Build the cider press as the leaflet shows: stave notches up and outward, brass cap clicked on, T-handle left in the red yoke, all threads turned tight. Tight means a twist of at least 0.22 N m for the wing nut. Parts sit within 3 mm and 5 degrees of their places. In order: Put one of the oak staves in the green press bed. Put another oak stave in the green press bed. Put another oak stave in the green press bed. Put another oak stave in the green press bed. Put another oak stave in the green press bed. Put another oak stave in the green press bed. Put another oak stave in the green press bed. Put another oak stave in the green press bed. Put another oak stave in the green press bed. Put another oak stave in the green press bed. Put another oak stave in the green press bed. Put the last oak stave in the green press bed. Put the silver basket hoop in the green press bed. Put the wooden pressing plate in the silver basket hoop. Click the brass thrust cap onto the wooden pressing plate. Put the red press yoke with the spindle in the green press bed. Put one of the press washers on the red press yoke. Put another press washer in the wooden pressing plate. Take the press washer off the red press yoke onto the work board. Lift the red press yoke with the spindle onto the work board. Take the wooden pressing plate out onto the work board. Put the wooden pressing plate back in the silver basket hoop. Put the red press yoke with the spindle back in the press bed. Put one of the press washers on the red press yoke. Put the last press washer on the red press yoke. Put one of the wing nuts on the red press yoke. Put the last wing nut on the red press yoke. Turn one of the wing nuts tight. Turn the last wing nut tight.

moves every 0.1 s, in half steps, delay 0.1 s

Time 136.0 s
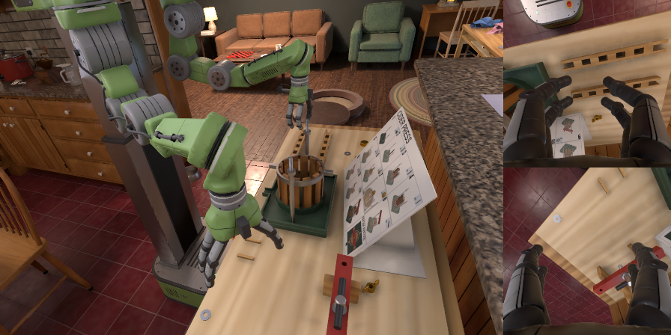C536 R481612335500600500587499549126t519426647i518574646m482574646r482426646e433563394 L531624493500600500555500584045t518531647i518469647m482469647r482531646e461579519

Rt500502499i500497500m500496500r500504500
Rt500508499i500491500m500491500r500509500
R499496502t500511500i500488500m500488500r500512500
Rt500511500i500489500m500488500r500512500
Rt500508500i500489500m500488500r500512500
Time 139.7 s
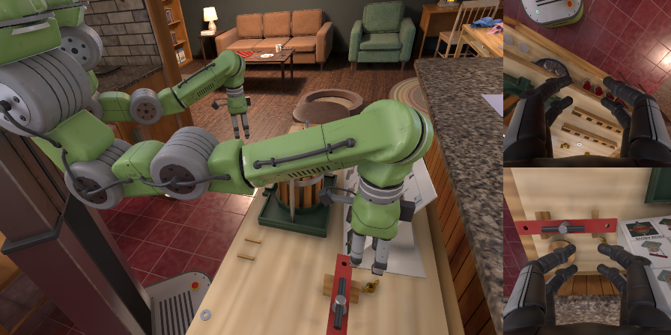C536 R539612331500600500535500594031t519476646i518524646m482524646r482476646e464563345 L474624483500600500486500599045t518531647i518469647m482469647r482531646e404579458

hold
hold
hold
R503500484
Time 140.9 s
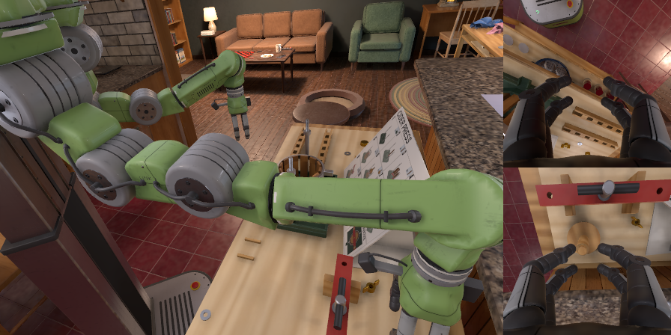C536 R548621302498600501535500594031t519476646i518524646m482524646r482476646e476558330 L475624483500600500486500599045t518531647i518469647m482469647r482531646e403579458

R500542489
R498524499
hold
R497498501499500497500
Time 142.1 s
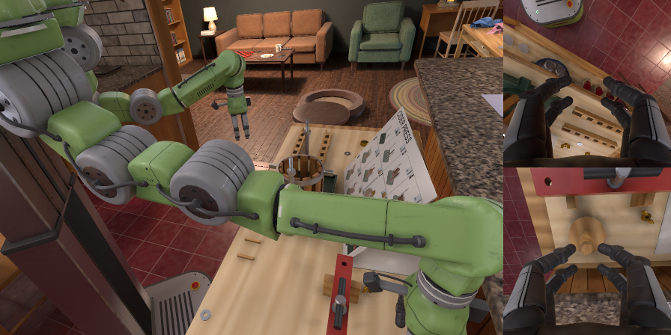C536 R550627300500600500535500594031t519476646i518524646m482524646r482476646e477560328 L474624483500600500486500599045t518531647i518469647m482469647r482531646e404579458

hold
hold
hold
hold
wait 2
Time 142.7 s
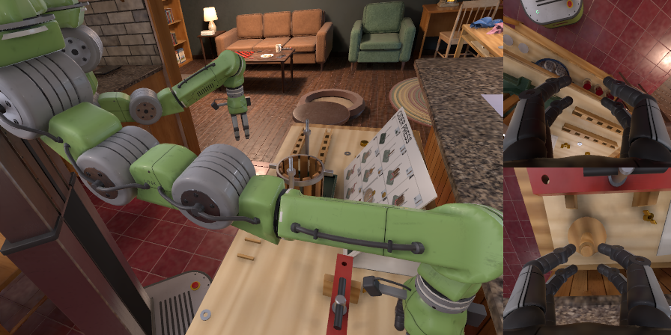C536 R550629300500600500535500594031t519476646i518524646m482524646r482476646e478562328 L474624483500600500486500599045t518531647i518469647m482469647r482531646e403579458

R495496502
hold
hold
hold
R497484501498498499500
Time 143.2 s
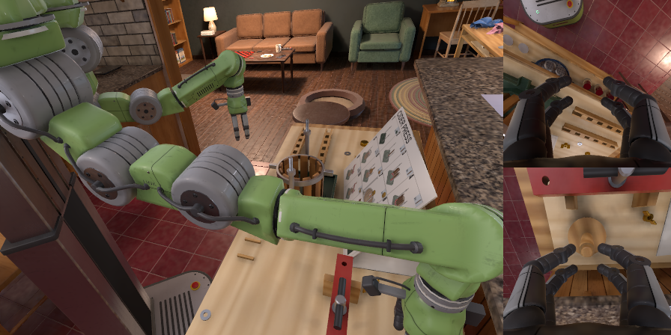C536 R549628300500600500535500594031t519476646i518524646m482524646r482476646e477562328 L474624483500600500486500599045t518531647i518469647m482469647r482531646e403579458

R496474500
R496488500
R496514500
R497518501
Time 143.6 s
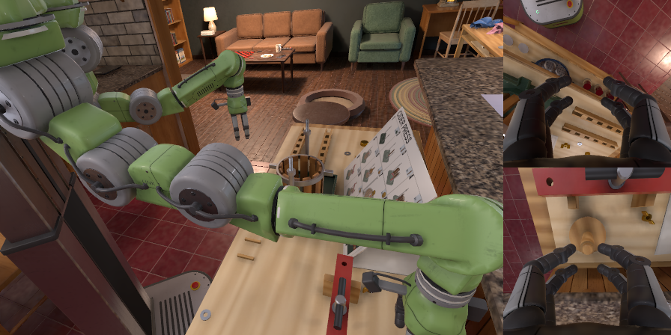C536 R549626300500600499535501594031t519476646i518524646m482524646r482476646e477562328 L474624483500600500486500599045t518531647i518469647m482469647r482531646e403579458

hold
hold
hold
R497482503
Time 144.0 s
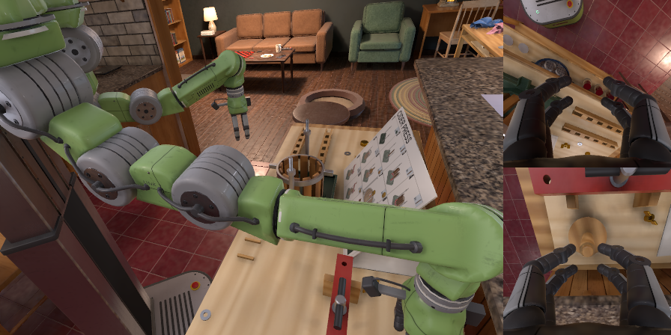C536 R549628299500600499535500594031t519476646i518524646m482524646r482476646e477563328 L474624483500600500486500599045t518531647i518469647m482469647r482531646e403579458

R499474502500502500500
R499490502
R497516501502500501500
R497518503
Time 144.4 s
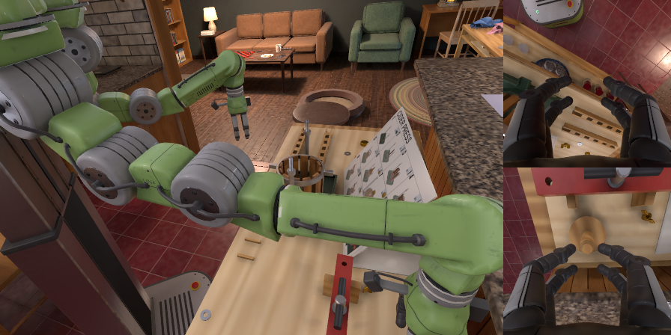C536 R550627300500600499535500594031t519476646i518524646m482524646r482476646e477561328 L474624483500600500486500599045t518531647i518469647m482469647r482531646e403579458

R497506501
hold
hold
R495482502
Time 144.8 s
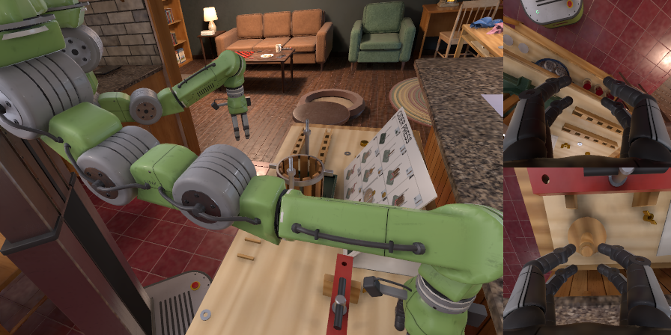C536 R550629300500600500535500594031t519476646i518524646m482524646r482476646e478562328 L474624483500600500486500599045t518531647i518469647m482469647r482531646e403579458

R495472502
R495488502498500499500
R496514500
R497518501
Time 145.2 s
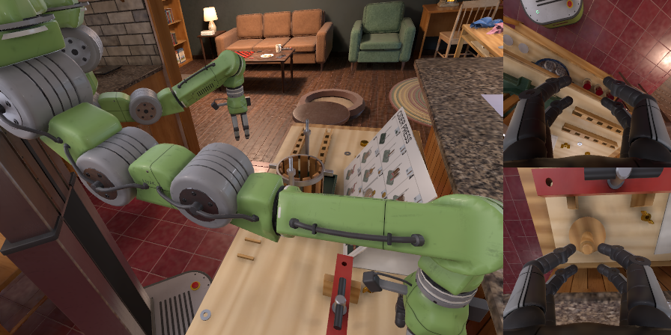C536 R549626300500600499535500594031t519476646i518524646m482524646r482476646e477562328 L474624483500600500486500599045t518531647i518469647m482469647r482531646e403579458

hold
hold
hold
R497516503501500498500
R497536503
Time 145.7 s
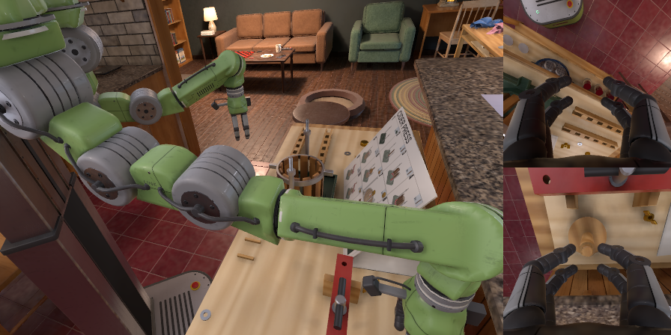C536 R550628300500600499535501594031t519476646i518524646m482524646r482476646e477563328 L474624483500600500486500599045t518531647i518469647m482469647r482531646e403579458

R497552501
R499550502
R497540501
R497522501
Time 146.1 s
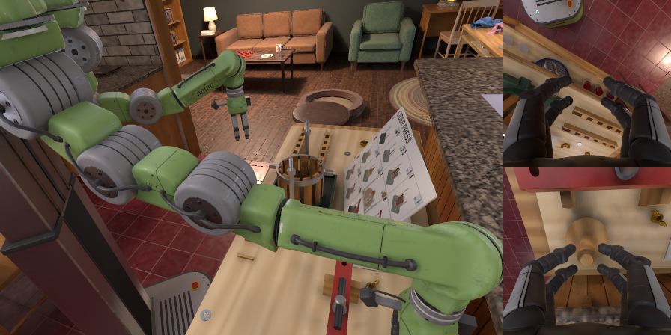C536 R550638300500600500535500594031t519476646i518524646m482524646r482476646e478566328 L474624483500600500486500599045t518531647i518469647m482469647r482531646e403579458

R497508501
hold
hold
hold
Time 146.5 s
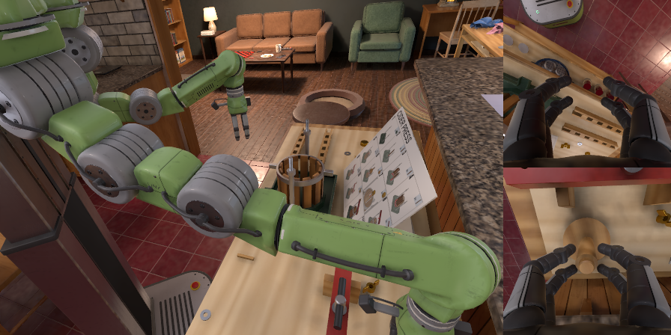C536 R550641300501600500535500594031t519476646i518524646m482524646r482476646e478567328 L474624483500600500486500599045t518531647i518469647m482469647r482531646e403579458

Rt500502500i500498500m500498500r500502500
Rt500508500i500492500m500492500r500508500
Rt500506500i500494500m500494500r500506500
Rt500504499i500494498m500494498r500506498
Rt500501500i500499500m500499500r500501500
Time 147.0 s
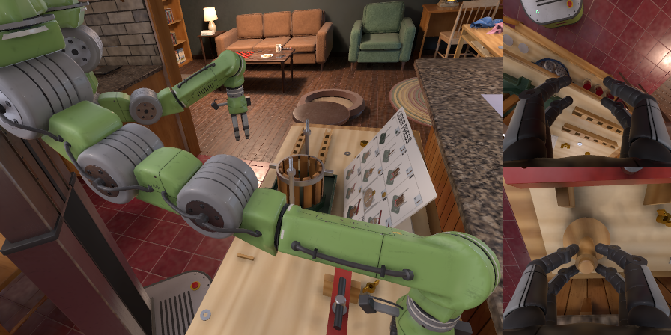C536 R550641300501600500535500594020t519482646i518519646m482519646r482481646e478567328 L474624483500600500486500599045t518531647i518469647m482469647r482531646e403579458

Rt500504501i500496501m500496501r500503501
Rt500503501i500498501m500498501
Rt500501500i500496500m500496500r500504500
Rt500503499i500497499m500497499r500503499
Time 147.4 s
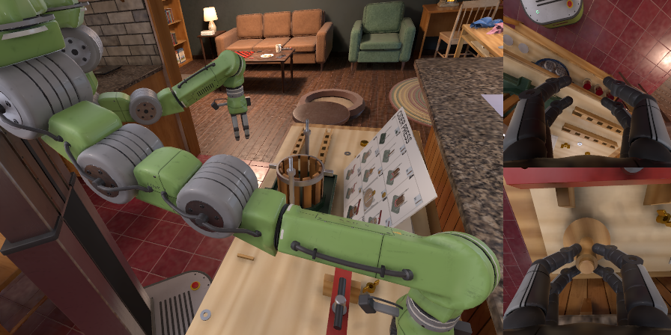C536 R550641300501600500535500594014t519485647i518515647m482515647r482485647e478567328 L474624483500600500486500599045t518531647i518469647m482469647r482531646e403579458

Rt500505497i500493497m500494497r500506497
Rt500504498i500496498m500496498r500504498
Rt500504498i500495498m500496498r500504498
R497492503i500495498m500495498r500505498
R497470503t499504499i500494498
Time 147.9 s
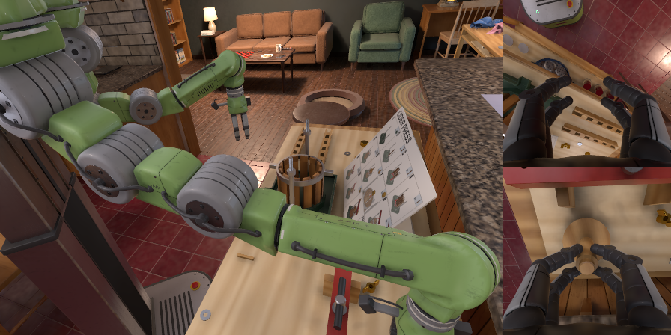C536 R550641300501600500535500594010t519487646i518513646m482512645r482488645e478567328 L474624483500600500486500599045t518531647i518469647m482469647r482531646e403579458

R496444509r500505498
R497416531i500494498m500494498r500506498
R496400559t500505498i500493497m500493497r500507497
R494396587t500506498i500492497m500492497r500509497
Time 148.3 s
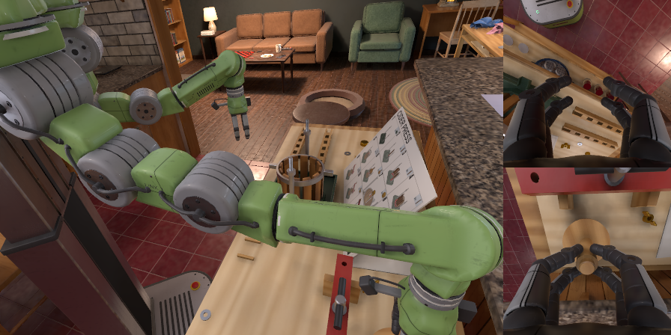C536 R550629304501600500535500594009t518487646i518512645m482511645r482488645e476566330 L474624483500600500486500599045t518531647i518469647m482469647r482531646e403579458

R493404606t500507497i500491496m500491496r500509496e495468550 Le504502502
R490414618
R485422623501500503500m500492497r500508497
R472440628
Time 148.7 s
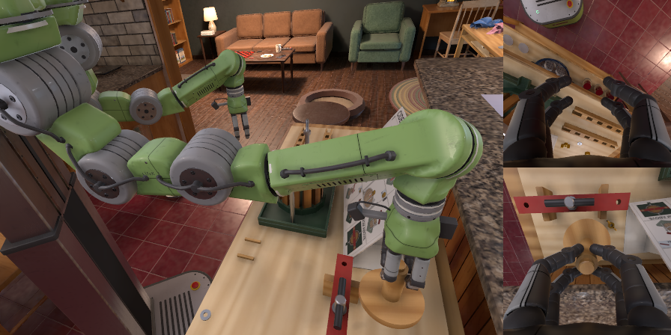C536 R549610325502600499535500594008t519488646i518512645m482510644r482489645e474561340 L474624483500600500486500599045t518531647i518469647m482469647r482531646e404579458

R464450631
R460464635
R463472639
R467480640
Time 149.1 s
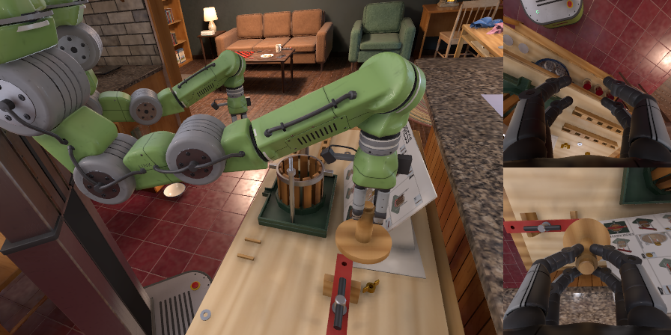C536 R543602351502600499535500594007t519488646i518512645m482510645r482489645e468560352 L474624483500600500486500599045t518531647i518469647m482469647r482531646e404579458

R470482642
R470486642501500503500
R470486642
R469486639
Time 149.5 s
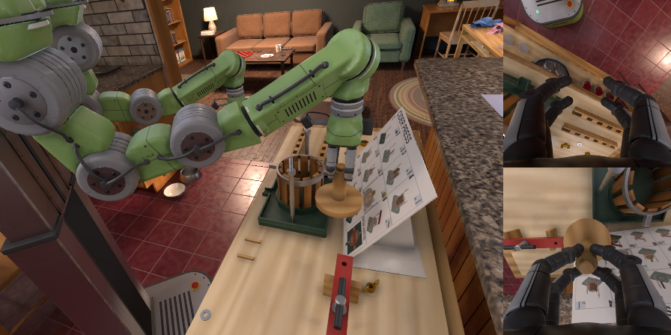C536 R538599380501600499535500594007t519488646i518512645m482510645r482489645e465560364 L474624483500600500486500599045t518531647i518469647m482469647r482531646e404579458

R466486638
R456482634
R448482628
R447488610
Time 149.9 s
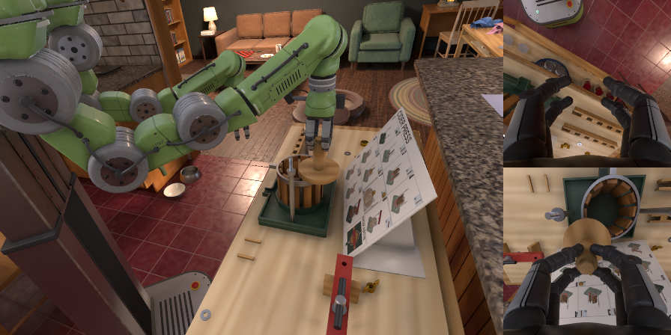C536 R531596408500600499535501594007t519488646i518512645m482510645r482489645e464559377 L474624483500600500486500599045t518531647i518469647m482469647r482531646e403579458

R451502586
R466520553
R481534524
R493526506
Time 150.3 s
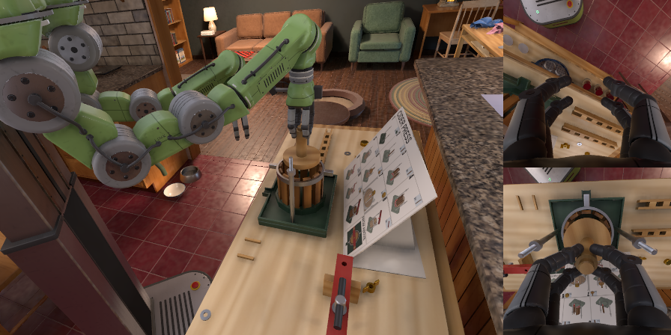C536 R523598424500600499535501594007t519488646i518512645m482510645r482489645e461561386 L474624483500600500486500599045t518531647i518469647m482469647r482531646e403579458

hold
hold
R496498498
hold
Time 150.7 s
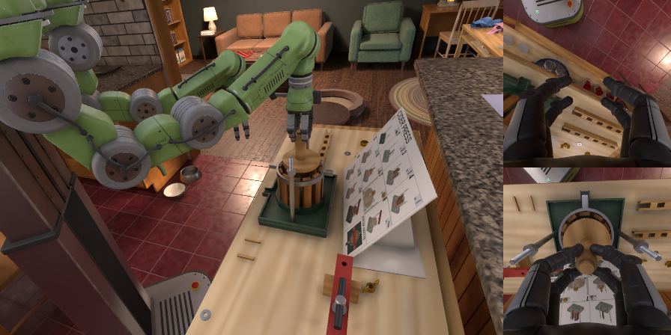C536 R523601425500600500535500594007t519488646i518512645m482510645r482489645e461564386 L474624483500600500486500599045t518531647i518469647m482469647r482531646e403579458

hold
hold
hold
R500498496
R501498494
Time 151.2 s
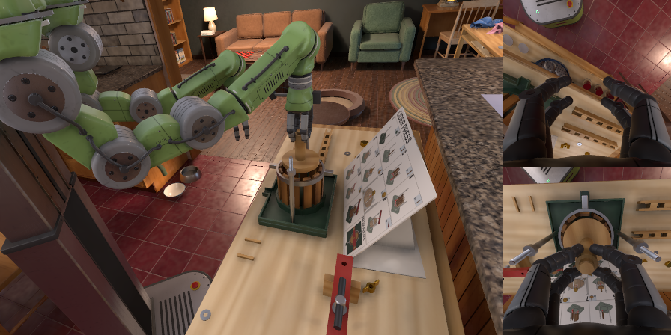C536 R523601425500600500535500594007t519488646i518512645m482510645r482489645e460564386 L474624483500600500486500599045t518531647i518469647m482469647r482531646e403579458

hold
hold
hold
R495504496499502502500
R495510496
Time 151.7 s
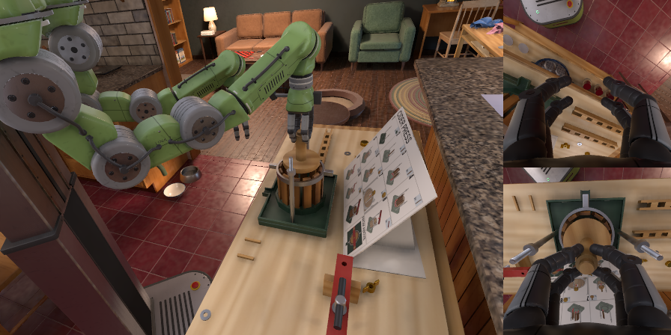C536 R523601424500600500535500594007t519488646i518512645m482510645r482489645e461564386 L474624483500600500486500599045t518531647i518469647m482469647r482531646e403579458

R495516496
R497520497e501508498
R497528497e499510497
R498540499e499516497
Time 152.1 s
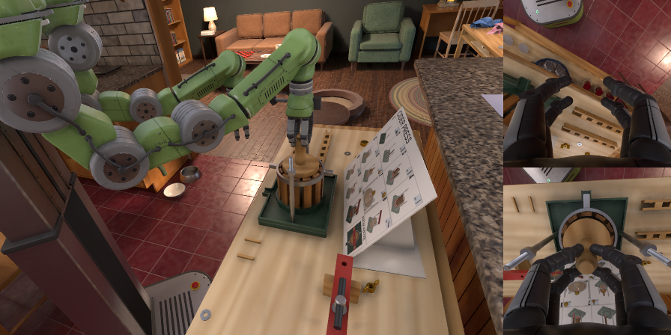C536 R523605424499600499536501593007t519488646i518512645m482510645r482489645e460566386 L474624483500600500486500599045t518531647i518469647m482469647r482531646e403579458

R498560499e493530495
R498576499
R497582497
R496578498
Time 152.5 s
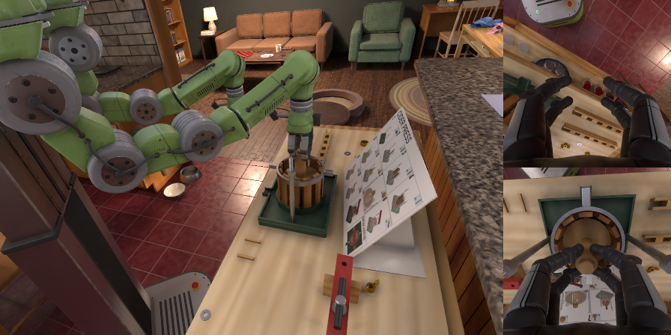C536 R523618424499600499536501593007t519488646i518512645m482510645r482489645e459571385 L474624483500600500486500599045t518531647i518469647m482469647r482531646e404580458

R496560498
R498538499
R499518497
R497510497
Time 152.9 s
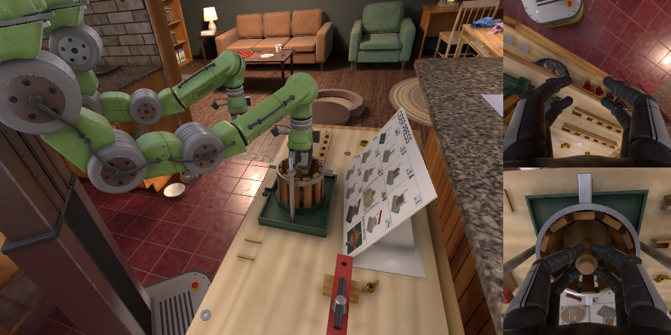C536 R523630424499600499536501593007t519488646i518512645m482510645r482489645e458579384 L474624483500600500486500599045t518531647i518469647m482469647r482531646e404579458

R496504498
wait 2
Rt499503499i500496499m500496499r500504499
Rt500500501i500499500m500499500r500501500
R498498499t500499500i500501500m500501500r500499500
R498494499t500499500i500502500m500502500r500498500
R498478499t500498500i500502500m500502500r500498500
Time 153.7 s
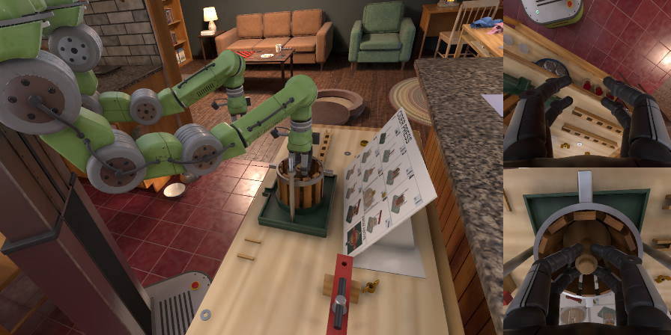C536 R523631424499600500536501593010t519487646i518513646m482511645r482488645e458579384 L474624483500600500486500599045t518531647i518469647m482469647r482531646e404579458

R499458497t500497500i500503500m500503500r500497500
R505438489t499493499i500507500m500508500r500493500
R512432477500502500500t499493500i500508501m500508501r500493501
R525442452500506500500i500505501
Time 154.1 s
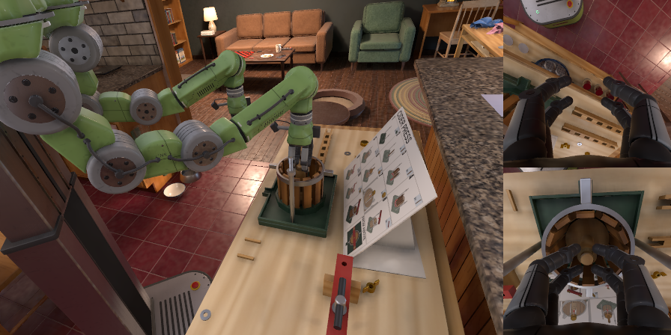C536 R523624423499600500536500593018t519483646i518517646m482515645r482484645e458576384 L474624483500600500486500599045t518531647i518469647m482469647r482531646e404579458

R537458427499512502500m500503501r500497501
R535476402499518502500
R523488388500524500500m500501500
R499502379500532500500m500501500
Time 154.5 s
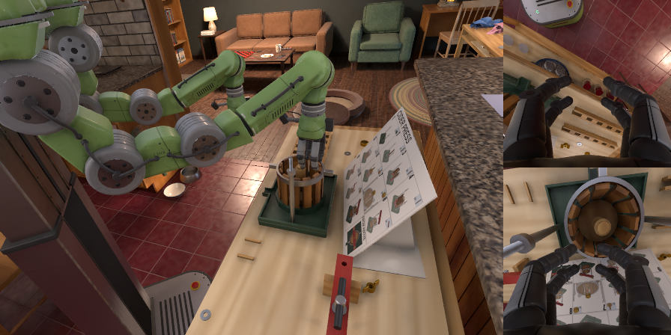C536 R529614410499600500543500590028t518478646i518522647m482521646r482479647e462571379 L474624483500600500486500599045t518531647i518469647m482469647r482531646e404579458

R479508375500538500500
R463514375500542500500e452518440 Le504502502
R458518377497544501500e448514444 Le504504502
R456520378497544501500e449520451
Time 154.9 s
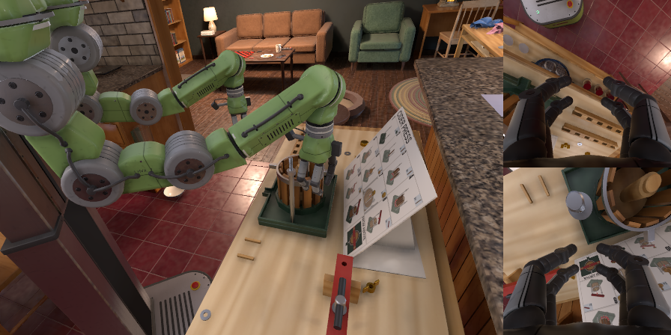C536 R527616385500600501564499577028t518478646i518522647m482522646r482479647e455576366 L474624483500600500486500599045t518531647i518469647m482469647r482531646e404580458

R455524380497544501500e450522454 Le504504502
R454522381497544501500
R455520388497542501500
R463516411499534502500
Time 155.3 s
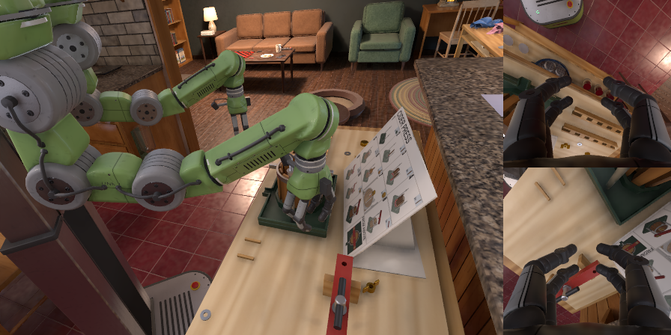C536 R518620361500600501584499554028t518478646i518522647m482522646r482479647e444580356 L474624483500600500486500599045t518531647i518469647m482469647r482531646e404580458

R474512440499522502500
R487506470497512501500
hold
R498498499
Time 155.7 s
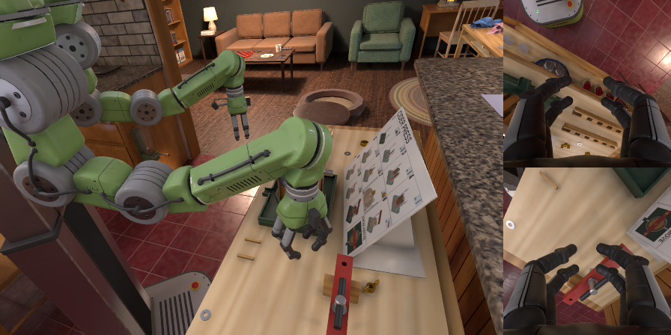C536 R512623347500600501593500538028t518478646i518522647m482522646r482479647e439582353 L474624483500600500486500599045t518531647i518469647m482469647r482531646e404580458

hold
hold
B502504496
B506512488
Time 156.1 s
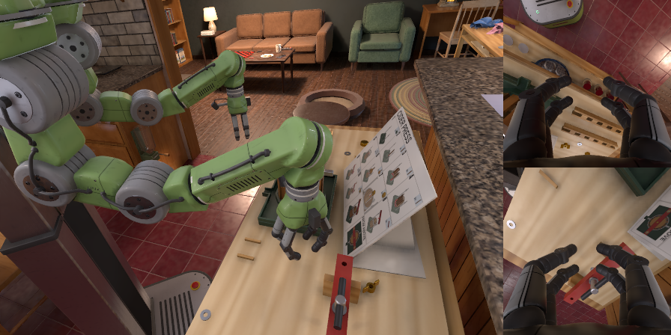C536 R512623347499600500593501538028t518478646i518522647m482522646r482479647e439582353 L474624483500600500486500599045t518531647i518469647m482469647r482531646e404580458

B511521478
B516529469
B521536462
B525544455
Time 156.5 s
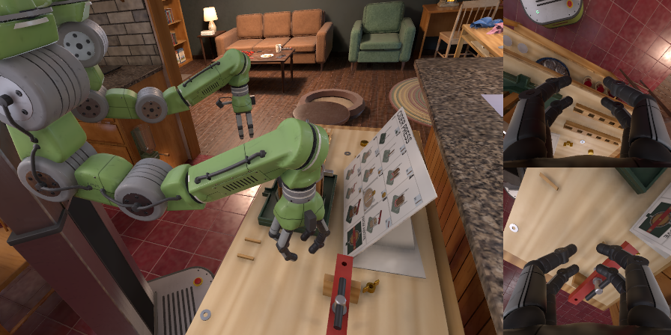C536 R510623347500600500595500533028t518478646i518522647m482522646r482479647e438582357 L480624485500600500491500600045t518531647i518469647m482469647r482531646e409580464

B528550448
B531555441
B534558438
B536561435
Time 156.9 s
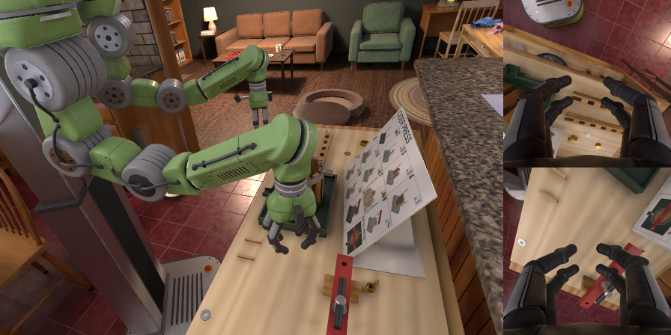C536 R507622351499600500598501519028t518478646i518522647m482522646r482479647e436582371 L496624492500600500506500600045t518531647i518469647m482469647r482531646e423580481

R499500502 B537562433
B538563431
B538563433
B537562434
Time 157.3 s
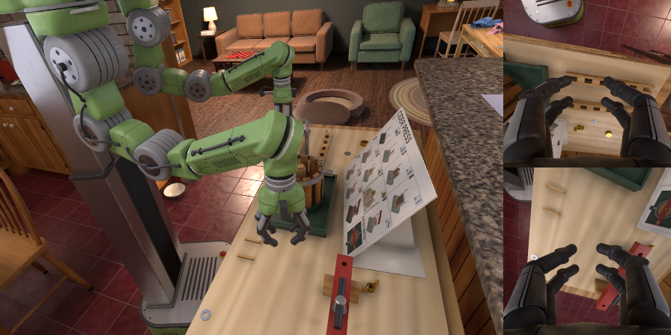C536 R502623355500600500600500500028t518478646i518522647m482522646r482479647e437582388 L519624496500600500524500597045t518531647i518469647m482469647r482531646e445580499

B534558438
B531554442
B528549448
B524543454
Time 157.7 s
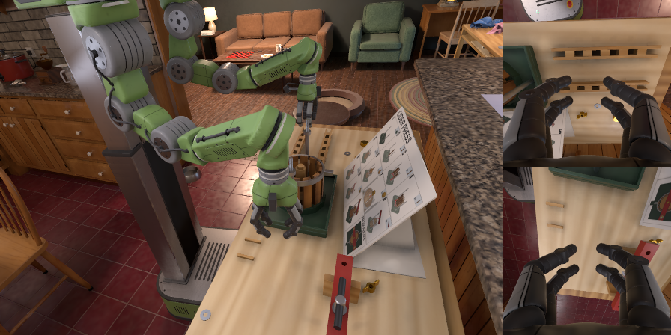C536 R500623361499600500598501482028t518478646i518522647m482522646r482479647e441582405 L541624496500600500541500591045t518531647i518469647m482469647r482531646e468580512

B520536462
B516528470
B511520479
B506512488
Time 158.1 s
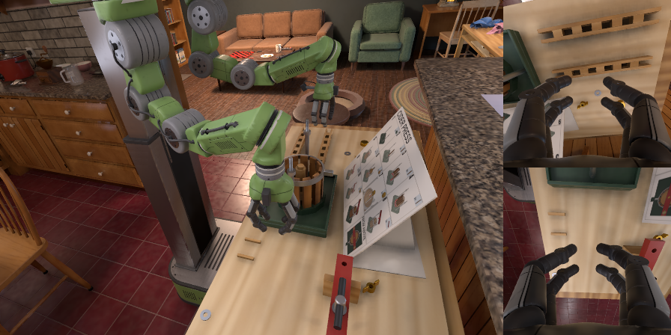C536 R498622364499600500596501471028t518478646i518522647m482522646r482479647e444582414 L555624494500600500551501586045t518531647i518469647m482469647r482531646e484580518

hold
hold
hold
hold
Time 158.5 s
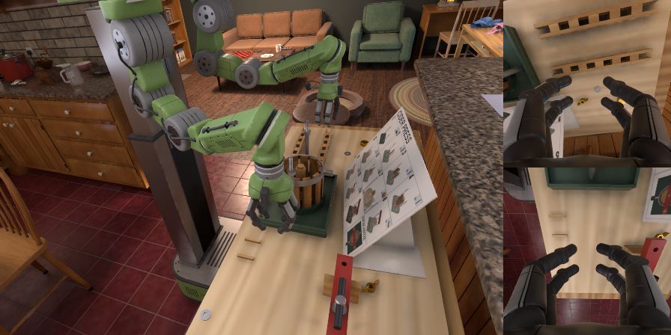C536 R498623365500600500595501469028t518478646i518522647m482522646r482479647e445582416 L557624493500600500553500585045t518531647i518469647m482469647r482531646e487580519

hold
hold
hold
hold
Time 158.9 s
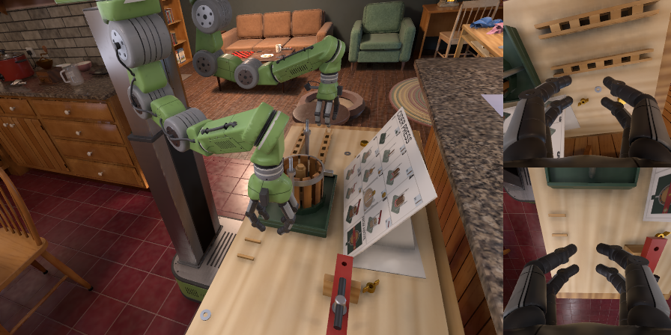C536 R498623364500600500595501469028t518478646i518522647m482522646r482479647e445582416 L557624493500600500553500585045t518531647i518469647m482469647r482531646e487580519

hold
hold
R499508502e503510499 L497508501e503510499
R499524502e503524499 L499524502e503524499
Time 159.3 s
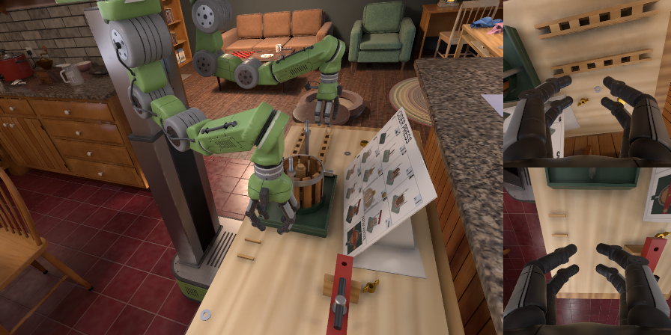C536 R498623364500600500595500469028t518478646i518522647m482522646r482479647e445582416 L557624493500600500553500585045t518531647i518469647m482469647r482531646e487580519

R499538502e501538498 L499538502e503538499
R499540502e501542498 L499540502e503542499
R499532502e501534498 L499532502e503534499
R497514501e501518498 L497516501
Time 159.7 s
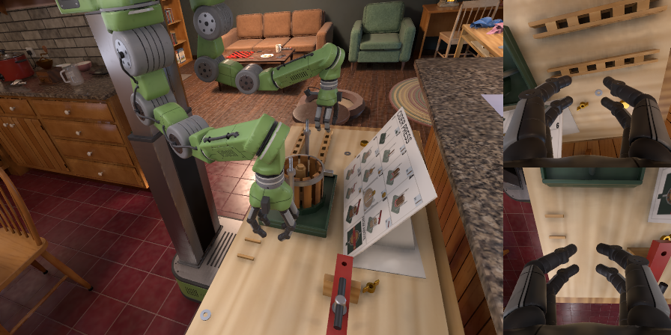C536 R498629365499600500595501469028t518478646i518522647m482522646r482479647e446589416 L557631493500600500553500585045t518531647i518469647m482469647r482531646e487587519

hold
R497498501
hold
hold
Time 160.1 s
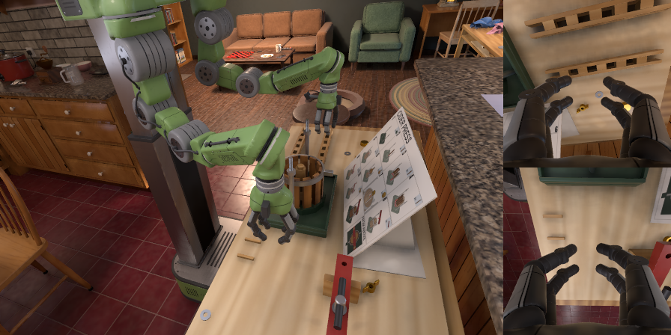C536 R498631365500600500595501469028t518478646i518522647m482522646r482479647e445591416 L557633493500600500553500585045t518531647i518469647m482469647r482531646e487589519

L525502509t500497500i500503499m500502500r500498500
L556506518500502500500t500495500i500506499m500505500r500495500
L594510530500504500500t500495500
L619516537501504498500t500495500i500505500m500505500r500495500
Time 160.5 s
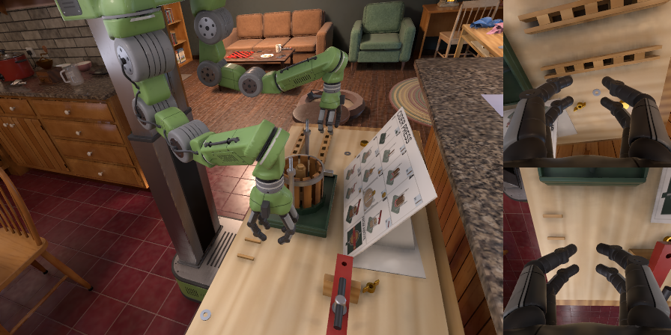C536 R498631364500600500595500469028t518478646i518522647m482522646r482479647e446591416 L562634494499600500554500584040t518528647i518472646m482471647r482530646e491589518

L635520542501504498500m500504500r500496500
L632524543499506497500t500492498i500510498m500511498r500490498
L614534539500506496500t500499500i500501500m500502500r500499500
L587546532r500500501
